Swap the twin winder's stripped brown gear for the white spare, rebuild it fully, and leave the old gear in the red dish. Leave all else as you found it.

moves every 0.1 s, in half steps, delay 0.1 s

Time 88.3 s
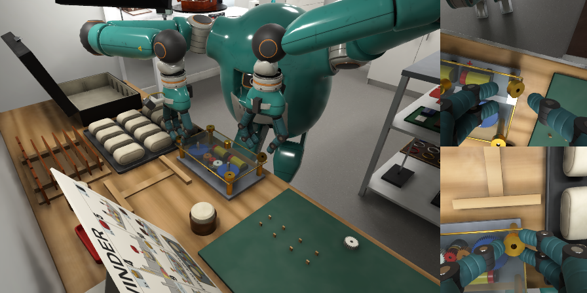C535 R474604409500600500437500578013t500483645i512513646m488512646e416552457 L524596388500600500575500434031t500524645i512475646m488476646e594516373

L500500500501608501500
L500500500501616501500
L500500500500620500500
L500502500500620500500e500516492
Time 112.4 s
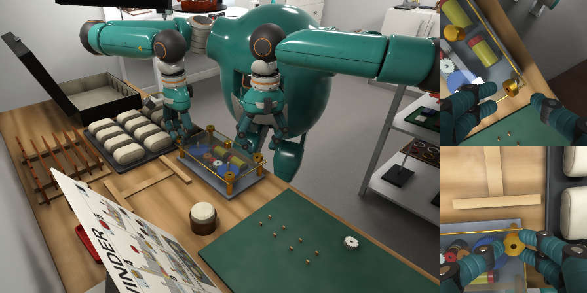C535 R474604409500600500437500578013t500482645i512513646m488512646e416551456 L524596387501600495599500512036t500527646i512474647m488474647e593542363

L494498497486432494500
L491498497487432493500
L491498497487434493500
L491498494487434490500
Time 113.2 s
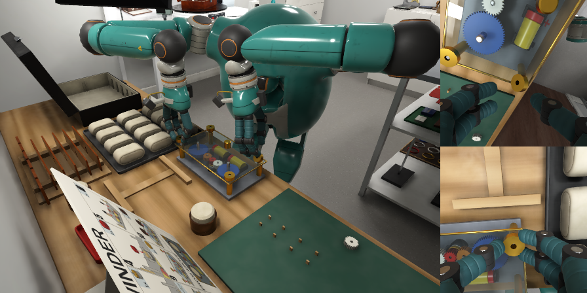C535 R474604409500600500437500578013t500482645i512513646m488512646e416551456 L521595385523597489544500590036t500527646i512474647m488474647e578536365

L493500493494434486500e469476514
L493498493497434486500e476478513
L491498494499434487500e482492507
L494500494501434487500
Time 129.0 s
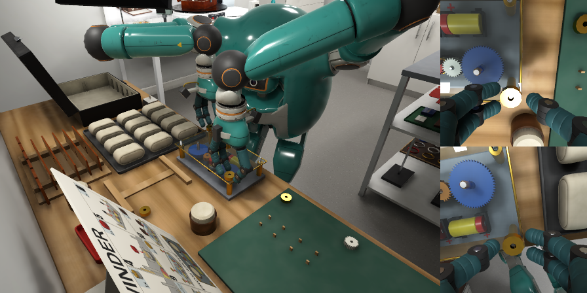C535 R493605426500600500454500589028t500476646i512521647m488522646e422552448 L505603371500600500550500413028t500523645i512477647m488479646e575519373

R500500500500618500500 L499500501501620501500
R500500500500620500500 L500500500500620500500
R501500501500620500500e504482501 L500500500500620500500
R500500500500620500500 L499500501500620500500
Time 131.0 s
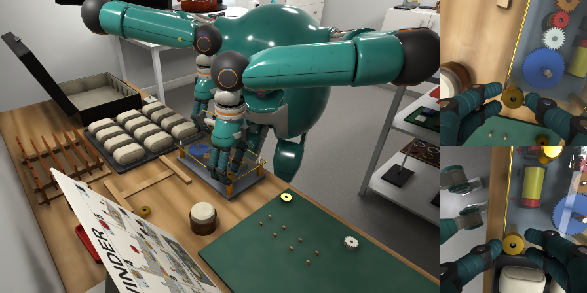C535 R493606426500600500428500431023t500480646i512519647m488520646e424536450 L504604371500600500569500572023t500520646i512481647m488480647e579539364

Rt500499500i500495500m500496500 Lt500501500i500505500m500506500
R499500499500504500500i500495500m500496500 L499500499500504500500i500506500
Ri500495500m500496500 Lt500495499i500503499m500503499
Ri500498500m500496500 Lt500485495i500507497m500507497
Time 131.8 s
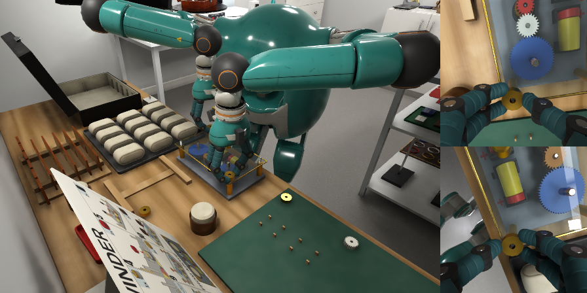C535 R493606426500600500410500457016t500480646i512513646m488513647e424535451 L505604371500600500589500547013t500517645i512487646m488486646e579540364

Rt500515494m500489495
hold
hold
R500498500500450500500 L499500499500450500500
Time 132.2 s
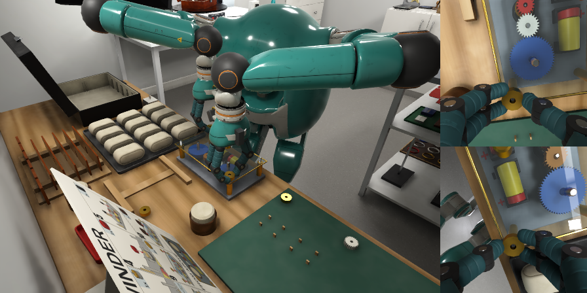C535 R493606426500600500410500457014t500481645i512512646m488513646e424535450 L505604371500600500589500547013t500517645i512487646m488486646e579540364

R500498500500402500500t500516494i500486495m500488495e500508497 L499500499500402500500
R500500500500382500500t500515494i500487495m500489495 L499498499499382499500
R500500500500380500500t500514495m500489496 L500498500499378499500
R501498501500380500500 L501500499499378499500e500480506
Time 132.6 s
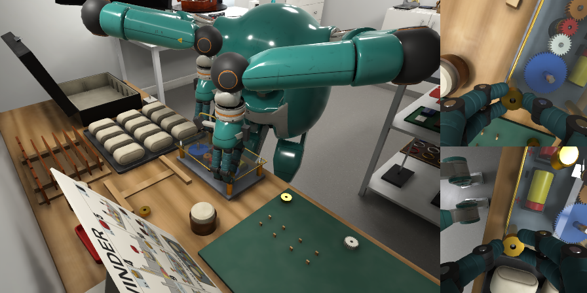C535 R493606426500600500457500410014t500481645i512512646m488513646e424537450 L504604371500600500540500592013t500517645i512487646m488486646e578538365

R501500501500380500500e500510497 L501500499500380500500
R500500500500380500500 L501498499499378499500
R499500501500380500500 L501498499499378499500
R499500501500380500500 L503500497499380499500
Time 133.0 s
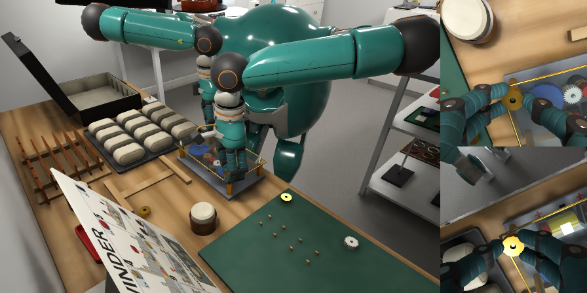C535 R494606426500600500542500409014t500481645i512512646m488513646e423540449 L504604371500600500454500589013t500517645i512487646m488486646e578535366

R499500501501380501500e500512497 L503498497499380499500e503482506
R500500500501380501500t500516493i500486494m500488494 L504498499499380499500
R499500501500380500500t500518493i500484494m500486494 L504498499499378499500
R499500501500380500500t500520491i500483493m500484493e497512500 L504500499500378500500e497478509
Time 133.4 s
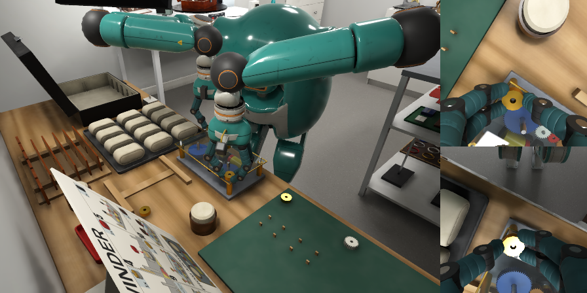C535 R494606426500600500597500476014t500482645i512512646m488513646e423544449 L504604371500600500402500520013t500517645i512487646m488486646e577532367

R499498501500380500500m500485493 L503498500499380499500
R500498500500380500500 L503498500499380499500
R500500500500380500500e500512497 L503500500499380499500
R500500500499380501500t500517493i500485494m500487495 L503498500500380500500
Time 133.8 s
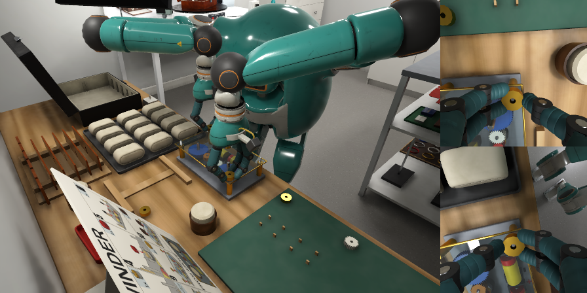C535 R494606426501600500580499559013t500482645i512512646m488513646e422547448 L504604371500600500423500437013t500517645i512487646m488486646e577528368

R500500500499380501500t500515494i500486494m500488495 L503498500500380500500
R500500500500380500500t500513495i500487495m500489496 L503498500501378499500e493476513
R500500500500380500500e499510499 L503498500500378497500
R500500500500380500500 L501498499499380499500
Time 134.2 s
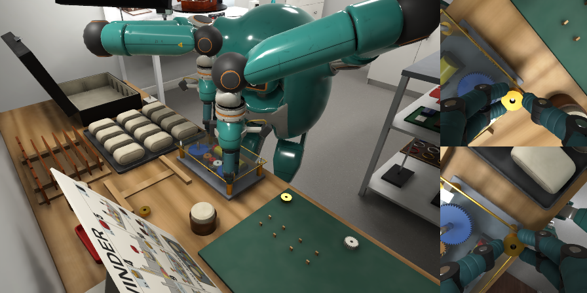C535 R494606426500600500505500600014t500482645i512512646m488513646e422550448 L504604371500600500500500400013t500516645i512487646m488486646e576523371

R500500500500380500500t500510496i500491496m500492497 L501498499499380499500t500484493i500511496m500512495
R500500500500380500500t500504499i500497499m500497499e497510500 L501498499500380500500t500495498i500504499m500505499
R500500500499388499500t500499500i500501500m500501500 L501498499499388501500t500501500i500500499m500499500
R500500500500428500500t500498500i500502500m500502500 L500498497497428500500t500503500i500499500m500499500
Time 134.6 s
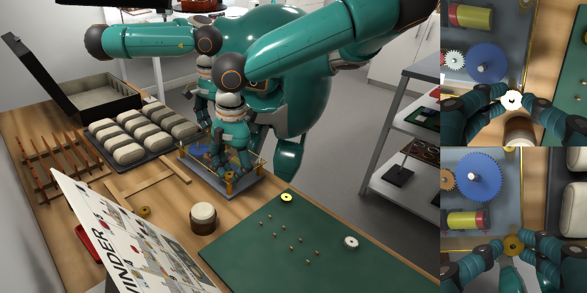C535 R494606426500600500426500567015t500481646i512513647m488513646e422552447 L505604372500600501577500436015t500517645i512485647m488485647e574518373

R500500500500472500500t500497500i500503500m500503500 L500500497499472499500t500504500i500498499m500498499
Rt500497500i500504500m500504500 Lt500504500i500497500m500497500
R500500500500508500500t500496500i500509500m500507500 L500498497500510500500t500504500i500494499m500494499
R500496500500550500500t500498500i500507500 L499494499501552501500i500494500m500495500
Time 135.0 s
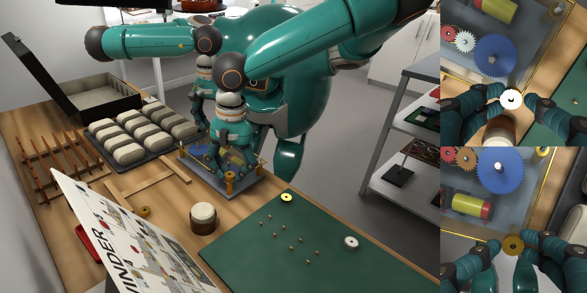C535 R494606426500600500413500550022t500477646i512516647m488517646e422553447 L505604371500600500589500455022t500521645i512482647m488482647e573516375

R500492500500594500500t500501500i500504500 L499494501501596501500m500497500e510514490
R501494499500616500500 L501496501500616500500i500498500
R500498500500620500500e499480504 L499498501500620500500i500501500
R500500500500620500500 L499502501501620499500i500501500
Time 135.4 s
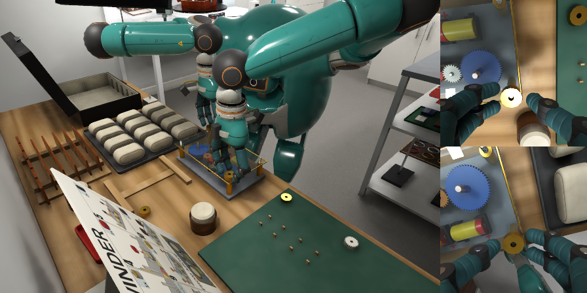C535 R494605426500600500464500593028t500477646i512522647m488522646e422551447 L505603371500600500540500408028t500523645i512477646m488478647e575519373

R500500500500620500500 L500502500500620500500
R500500500501620499500 L500502500500620500500
R500500500500620500500e500482506 L501500501501620501500e506518491
R500500500500620500500 L499500501503620500500
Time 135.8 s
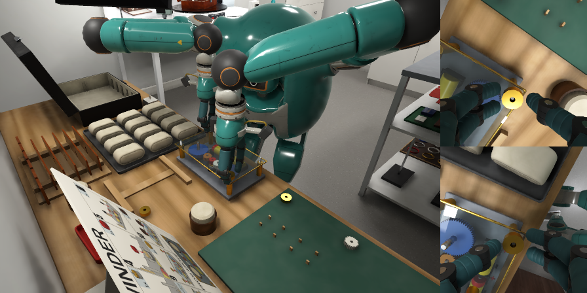C535 R494605426500600500550500587027t500477646i512522647m488522646e422548448 L504603371500600500454500411028t500523645i512478646m488478647e576525370

R500500500500620500500 L499500501500620500500
R499500499500620500500 L499500501500620500500
R500500500500620500500e501480504 L500500500500620500500e506512494
R500500500500620500500 L500500500501620501500
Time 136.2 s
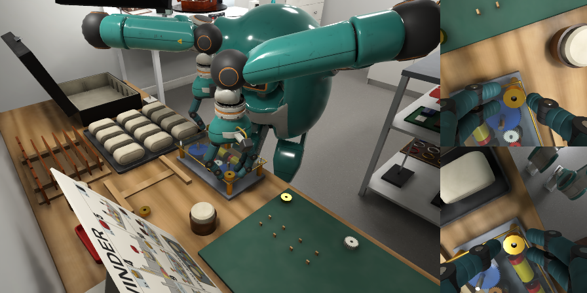C535 R493605426500600500599500517027t500477646i512522647m488522646e422545449 L504603371500600500402500479028t500523645i512478646m488478647e577529368

R500500500500620500500 L501500501501620501500
R500500500501620499500 L500502500500620500500
R500500500500620500500e501482504 L500500500500620500500e501512496
R500500500500620500500 L499500501501620501500
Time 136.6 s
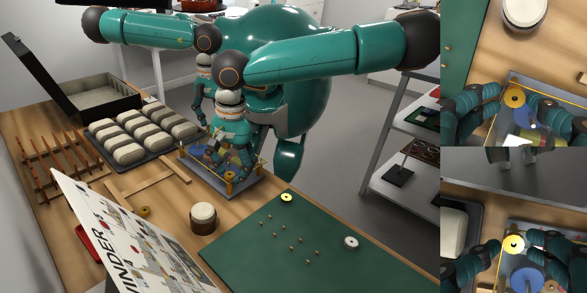C535 R493605426500600500575500434027t500477646i512522647m488522646e423542449 L505603371500600500422500562028t500523645i512478646m488478647e578533366

R500498500500620500500 L500500500501620501500
R500500500500620500500e501482504 L500500500500620500500
R501500499500618500500 L500500500500620500500
R500502500500620500500 L500502500501620499500e497512497
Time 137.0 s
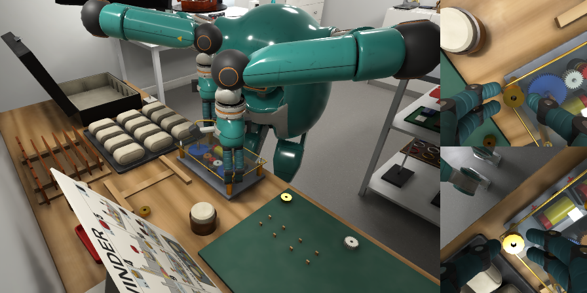C535 R493605426500600500497500400027t500477646i512522647m488522646e423538450 L505603371500600500499500600028t500523645i512478646m488478647e578536365

R500504500500620500500t500505500i500495500m500496500 L500504500503620500500t500496500i500504500m500504500
R500504500500620500500e503486503 L499504501501620501500m500505500
R500504500500612500500t500506500i500495500m500496500 L500504500501612501500t500496500i500504500m500505500
R500502500500570500500t500501500i500494500m500495500 L500504500500572500500t500496500i500504500m500505500
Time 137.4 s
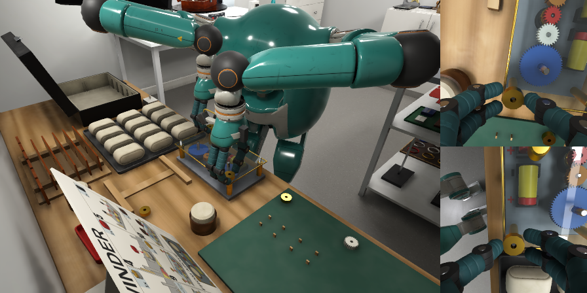C535 R493606426500600500421500439021t500481646i512518647m488519646e424535450 L504604371500600500576500565022t500520645i512481646m488481647e579540364

R499502499500526500500i500495500 Lt500501500i500504500m500505500
R499500499i500499499m500496500 L500500500500504500500t500501500i500504500m500505500
Ri500501499m500495500 Li500502500m500500499
R500500500500492500500m500495500 L500500500500492500500t500491497i500505498m500506498e499494501
